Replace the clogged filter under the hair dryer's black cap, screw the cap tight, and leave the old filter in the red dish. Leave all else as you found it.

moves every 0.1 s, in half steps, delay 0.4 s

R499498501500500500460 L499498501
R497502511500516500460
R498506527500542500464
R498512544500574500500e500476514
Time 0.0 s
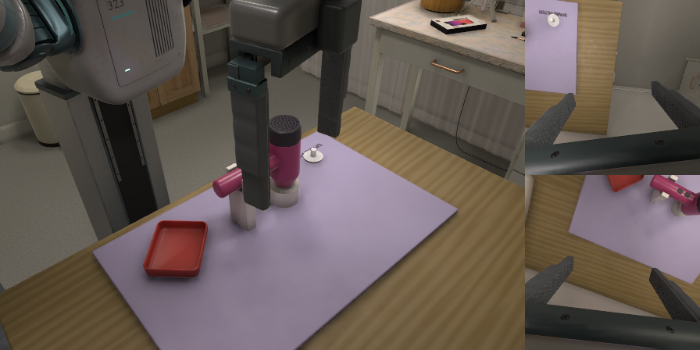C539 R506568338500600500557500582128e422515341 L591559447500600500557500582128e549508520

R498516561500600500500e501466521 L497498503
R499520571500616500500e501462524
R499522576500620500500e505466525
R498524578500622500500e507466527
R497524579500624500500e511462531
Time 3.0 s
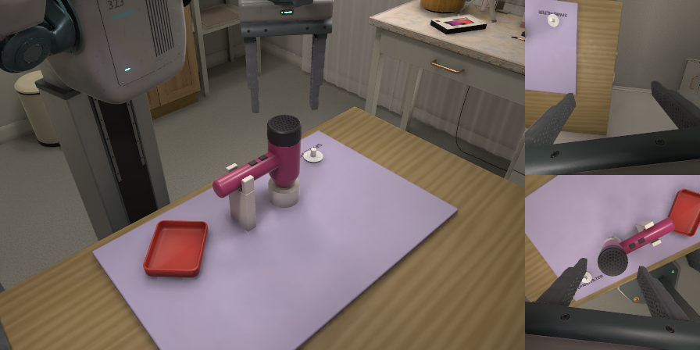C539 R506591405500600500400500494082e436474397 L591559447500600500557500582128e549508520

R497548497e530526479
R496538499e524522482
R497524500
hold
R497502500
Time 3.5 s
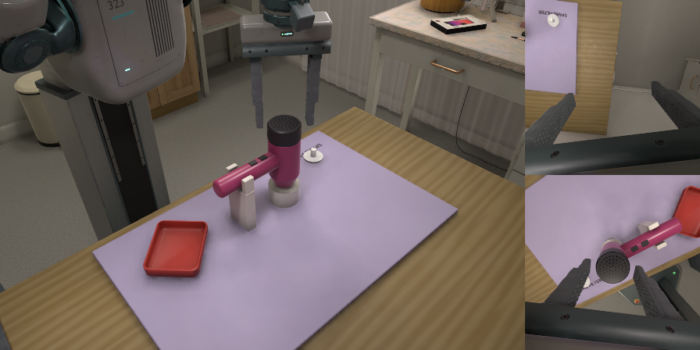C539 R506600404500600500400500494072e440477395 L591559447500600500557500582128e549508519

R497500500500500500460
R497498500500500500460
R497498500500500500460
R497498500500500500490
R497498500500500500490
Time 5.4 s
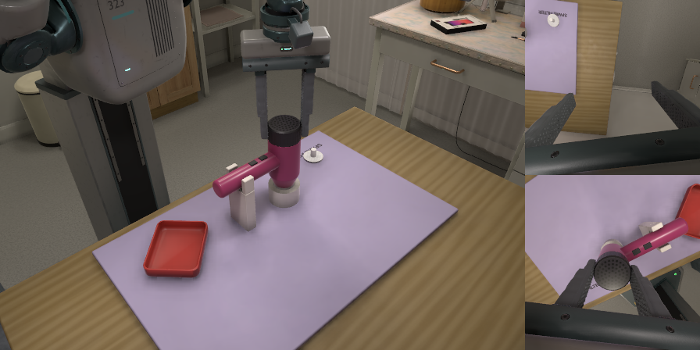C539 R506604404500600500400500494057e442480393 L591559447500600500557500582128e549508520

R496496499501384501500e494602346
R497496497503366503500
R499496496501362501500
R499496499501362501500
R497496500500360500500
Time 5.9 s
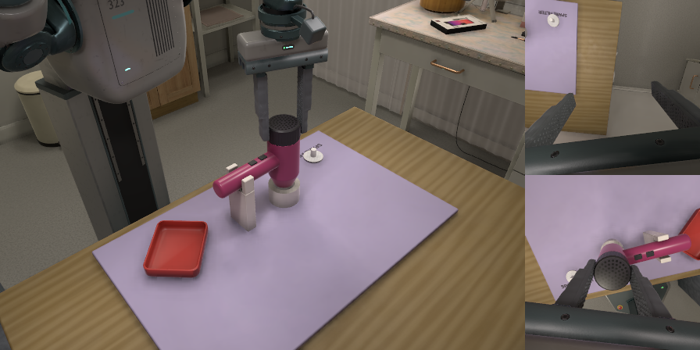C539 R506604405501600499405501470057e441484383 L591559448500600500557500582128e549508520

R497496500500360500500e507558453
R497496500500360500500
R497496500500360500500
R496496501500358500500e510552468
R496496501500358500500
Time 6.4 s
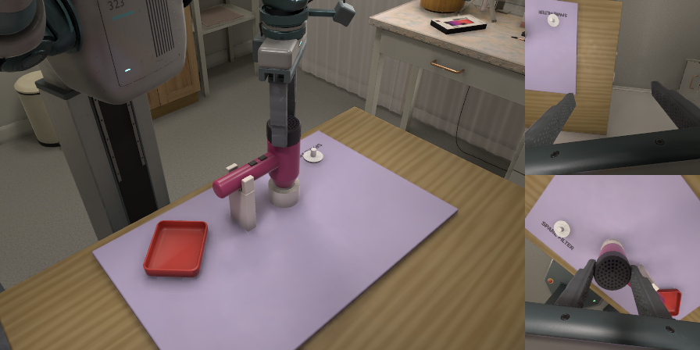C539 R506603404500600500485500401057e441501361 L591559447500600500557500582128e549508520

R496496501500360500500
R497496500500360500500e510548476
R497496500499360501500
R497496500499358501500
R496496501499358501500e509542483
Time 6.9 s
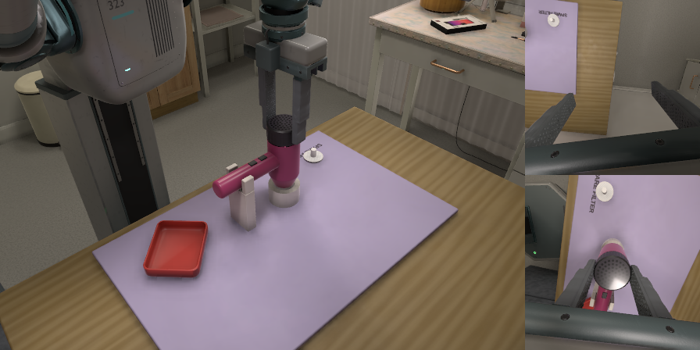C539 R506603404500600500578500438057e442512353 L591559447500600500557500582128e549508520

R497496500501360501500
R497496500500360503500e510540487
R497496500499360501500
R496496501500358500500e510536490
R496496501500358500500
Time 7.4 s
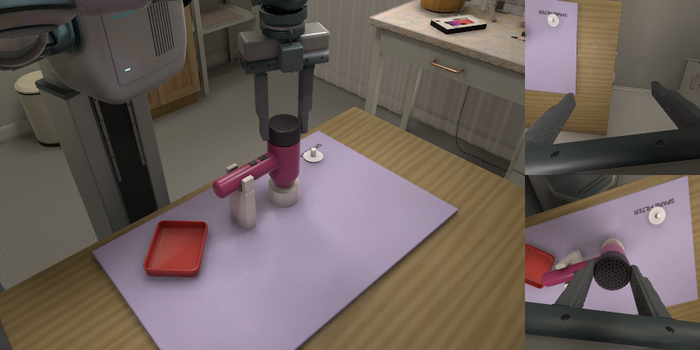C539 R506603404501600500593500536057e443522348 L591559447500600500557500582128e549508520

R496496501499362501500
R496496501499382501500e507528493
R497496500499408501510
R496496499499444501500
hold
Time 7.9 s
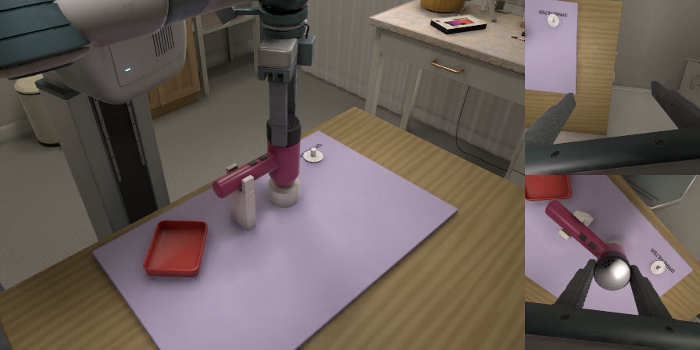C539 R506603404501600500516500599057e444530345 L591559447500600500557500582128e549508520

hold
R499500501500506500500
R499500501500546500500
R499498501500590500500e496480504
R497498500500622500500
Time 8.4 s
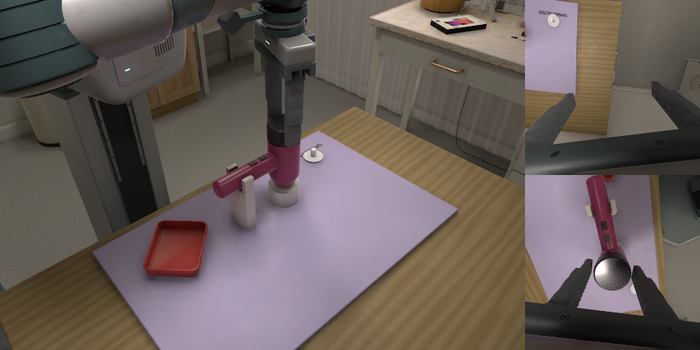C539 R506603404500600500465500594067e445534344 L591559447500600500557500582128e549508520

R497498500500636500500
R496498501500640500500e494470508
R499498501501640499500
R499498501501640499500e493462513
R497498500500640500500
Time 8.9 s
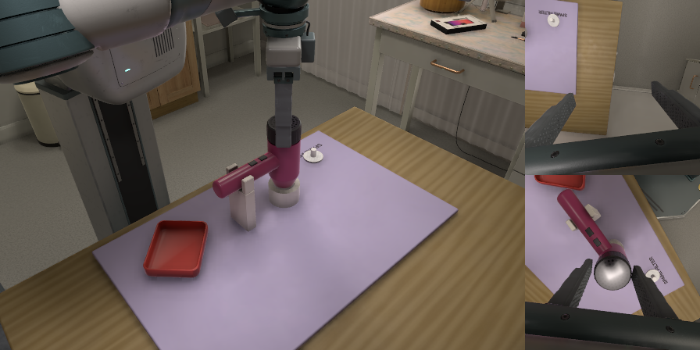C539 R506603404500600500515501599067e445531345 L591559447500600500557500582128e549508520

R497498500500642500500
R497498500500642500500e496462518
R499498501500642500500
R499498501500640500500
R497498500499640499500e496458524
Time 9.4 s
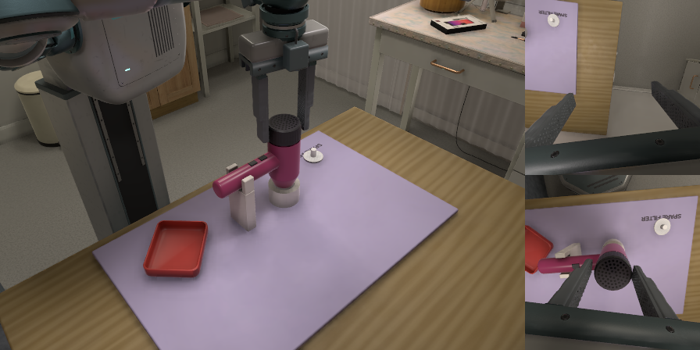C539 R506603404500600500593500537067e444523348 L591559447500600500557500582128e549508520

R497498500499640499500
R497498500499640499500e496452530
R497498500501640499500
R497496500500640500500e497450537
R497498500500642500500
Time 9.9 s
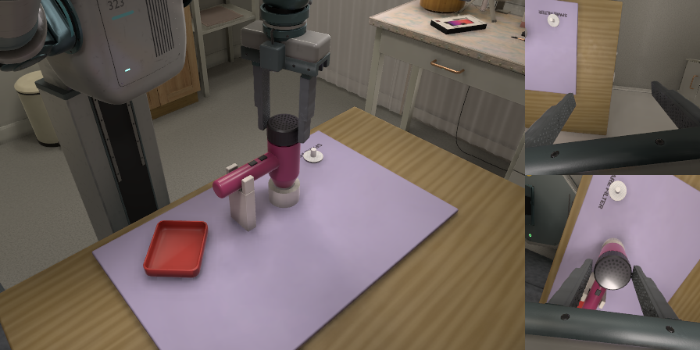C539 R506603404500600500578500438067e442514352 L591559447500600500557500582128e549508520

R499498501500642500500
R499498501499640499500
R497498500499640499500e501448552
R497498500500640500500
R497496500500640500500
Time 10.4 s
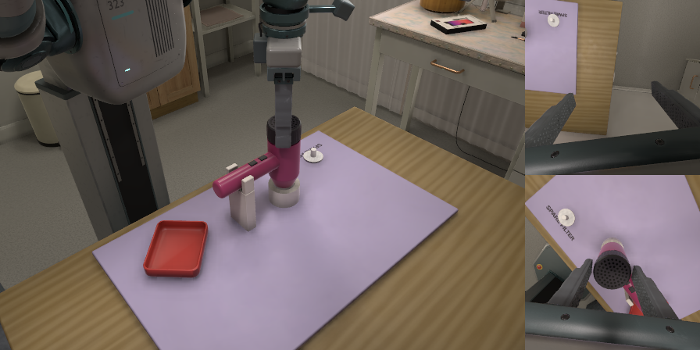C539 R506603404499600500496500400067e441503359 L591559447500600500557500582128e549508520

R497496500500634500500
R499498499499594499500
R499498499499550499500
hold
R497498500500504500460
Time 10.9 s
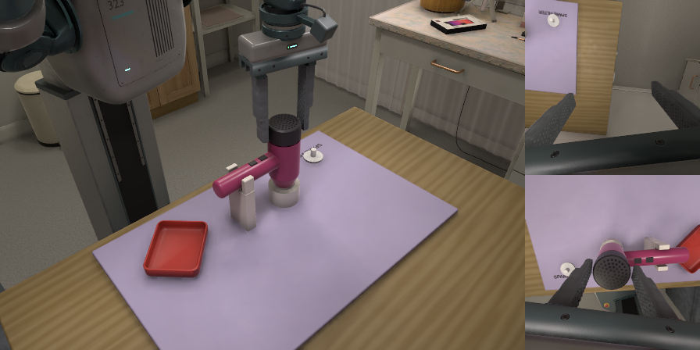C539 R506603404500600500407500463067e440492370 L591559447500600500557500582128e549508520

R497498500500500500460
R497498500500500500490
R497498500500500500490
R496498501500492500490
R496500501501452501500e503548441
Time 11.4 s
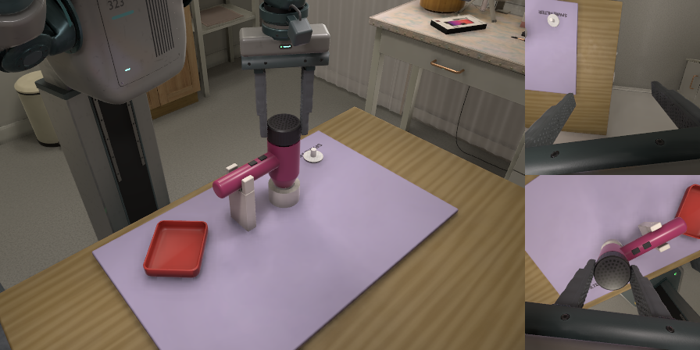C539 R506603404500600500400500494057e440488376 L591559447500600500557500582128e549508520

R496498501500408500500e504578410
R496498499501376501500
R497498497501364501500
R496498499501360501500
R497498500501360501500e509562452
R496498501501360501500
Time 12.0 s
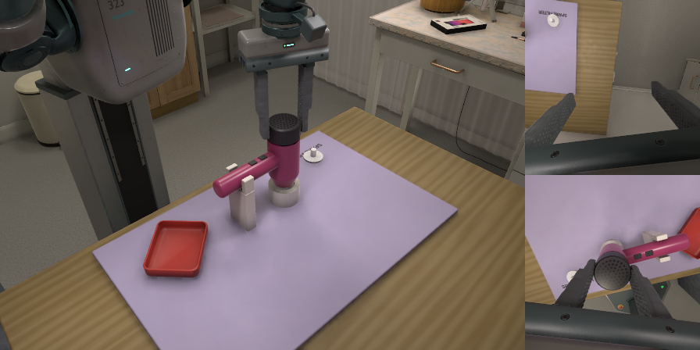C539 R506603405500600499407500462057e440492370 L591559447500600500557500582128e549508520

R496498499501360501500
R494498500501360501500e509554466
R496498499501360501500
R494498500499358501500
R494498500499358501500e511550477
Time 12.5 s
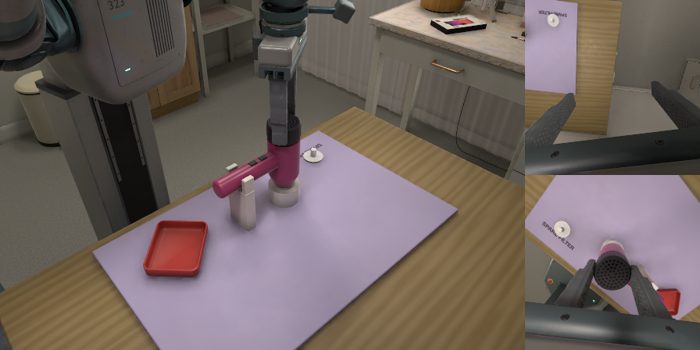C539 R506603404500600500485500401057e441506357 L591559447500600500557500582128e549508520

R494498500499358501500
R496498499500360503500e511544483
R496498499500360503500
R496498499500360503500
R496498499499360501500e510540487
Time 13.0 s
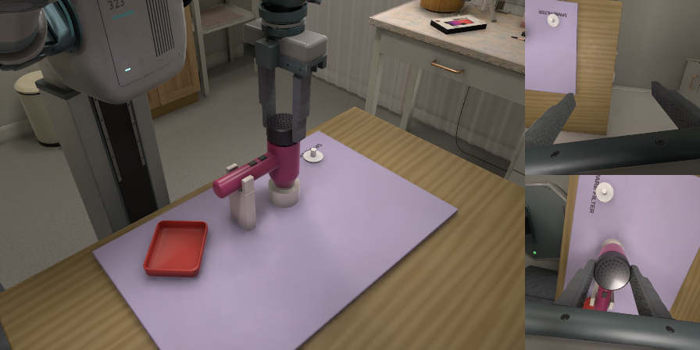C539 R506602404501600500578499438057e442517350 L591559447500600500557500582128e549508520

R496498499499360501500
R496498499499358501500e510536490
R496498499500358500500
R496498499500358500500e510534493
R497498500499360501500
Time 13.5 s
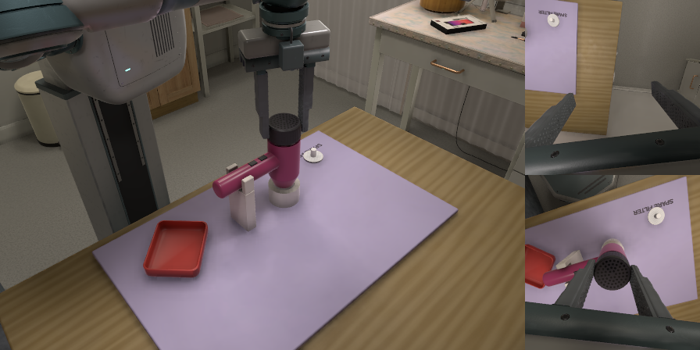C539 R506602404500600500593500536057e444526346 L591559447500600500557500582128e549508520

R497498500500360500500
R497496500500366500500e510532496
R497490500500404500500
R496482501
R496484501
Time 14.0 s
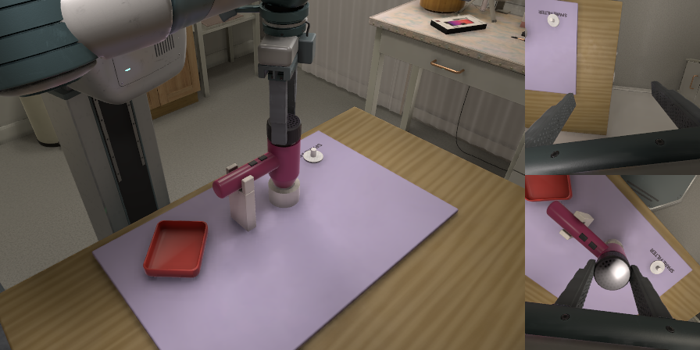C539 R506602404500600500516500599057e445533344 L591559447500600500557500582128e549508520

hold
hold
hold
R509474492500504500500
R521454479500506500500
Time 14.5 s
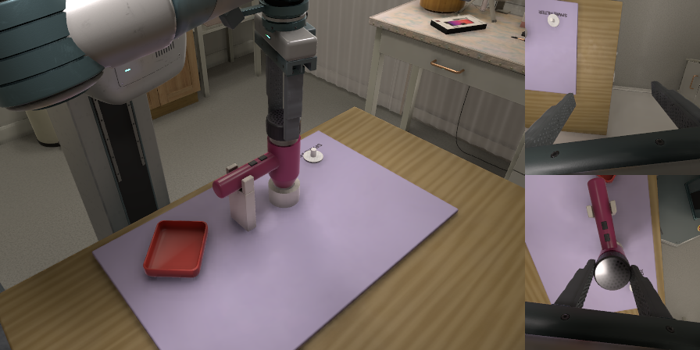C539 R506600404500600500464500593057e446536344 L591559447500600500557500582128e549508520

R544452454499512499500
R564472434499514499500
R571510424499516499500e516516504
R566546430500516500500e518532502
R547584448499518499500
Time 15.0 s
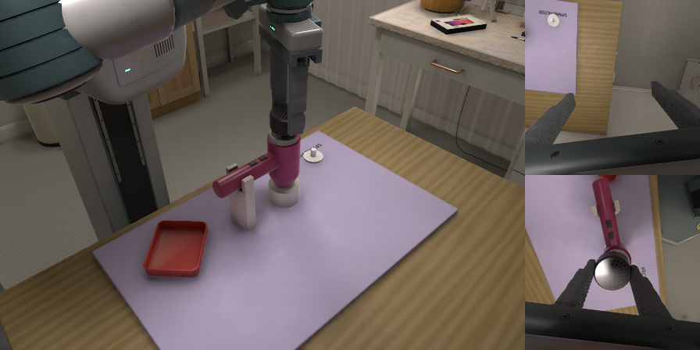C539 R508596402500600500466500594057e446535344 L591559447500600500557500582128e549508520

R530610465499518499500
R519624479499516499500
R513628485499516499500
R510620487499516499500
R507608490499518499500e507558496
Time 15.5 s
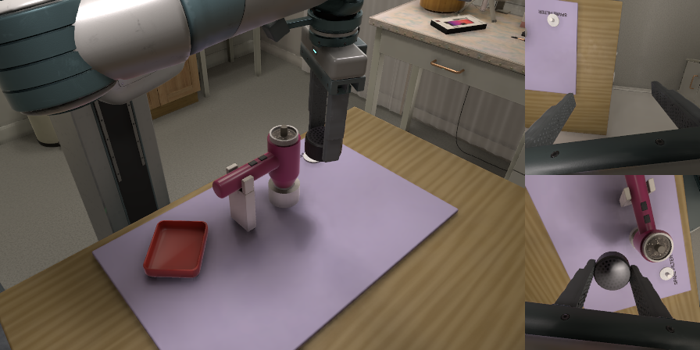C539 R522603389499600500478499598057e449538345 L591559447500600500557500582128e549508520

R504590493500518497500
R504572496500516497500
R501554499500514500500
R499538499500512500500
R499522501
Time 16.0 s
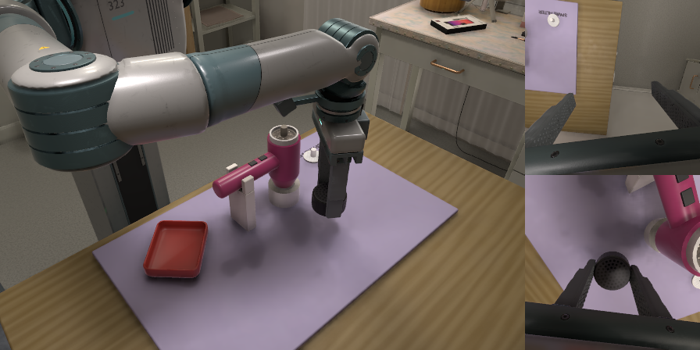C539 R525628385499600500491500600057e451553343 L591559447500600500557500582128e549508520

hold
hold
hold
R497500500500500500513
hold
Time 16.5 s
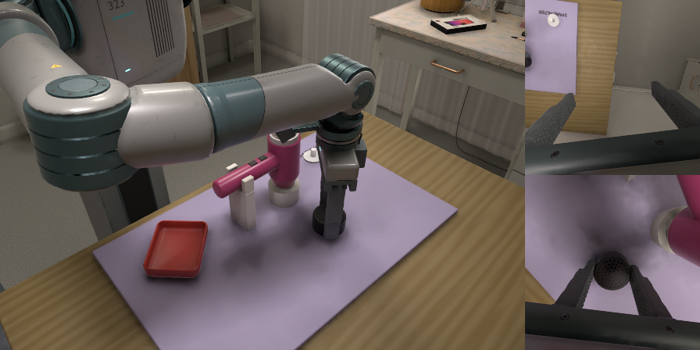C539 R525638385500600500499500600057e452559343 L591559447500600500557500582128e549508520

hold
hold
R497482500
R497458500
R496426504
R493400507
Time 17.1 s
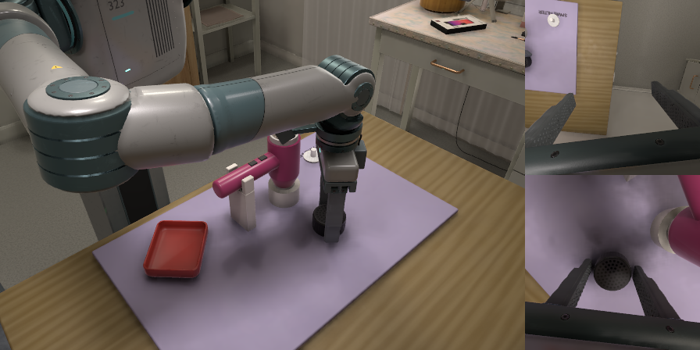C539 R525639385500600500500500600070e452560343 L591559447500600500557500582128e549508520

R489382511
R484376515e493430507
R481374518500500500486e493428510
R476374521e491428511
R467384532e489434511
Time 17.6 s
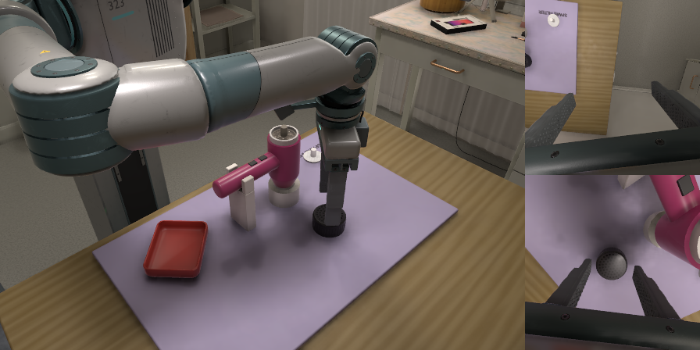C539 R525626385500600500500500600070e451554343 L591559447500600500557500582128e549508520

R449404548
R437432562
R432460567
R436482563
R447498552
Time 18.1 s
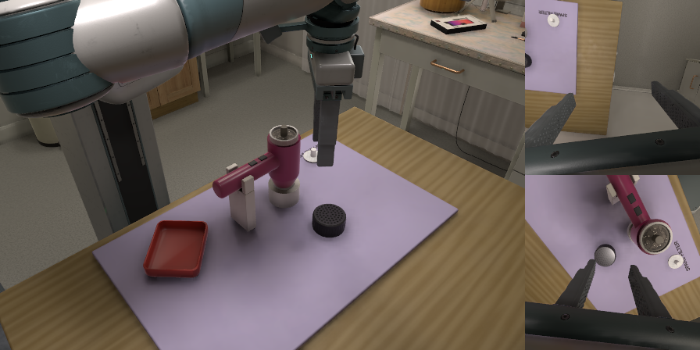C539 R520600390501600500500500600056e448539344 L591559447500600500557500582128e549508520

R463502536
R480502520
hold
hold
hold
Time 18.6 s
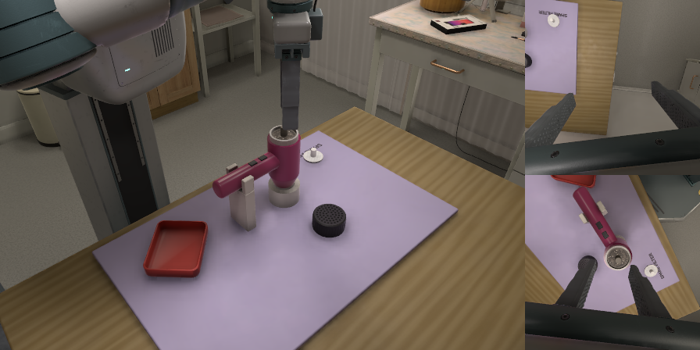C539 R507594403501600499500501600056e445532345 L591559447500600500557500582128e549508520

R497514500500500500472
R497528500e503512497
R497536500
R500534500
R499528501
R499520501
